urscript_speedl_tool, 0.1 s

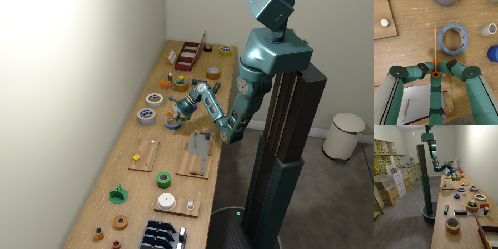R -31 1146 1370, -30 90 33, 75 1 66, 7, tips 0 -12 152, 11 6 152, -10 6 152. Base. Camera 1290, 1 66 75, 100 -1 0

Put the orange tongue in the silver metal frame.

speedl(in_tool([-0.079, 0.062, -0.028, -0.12, -0.37, 1.21]), a=5)
rq_move(255)
set_thumb([0.000, 0.000, 0.000])
set_index([0.000, 0.000, 0.000])
set_middle([0.000, 0.000, 0.000])
set_base([0.000, 0.000, 0.00])
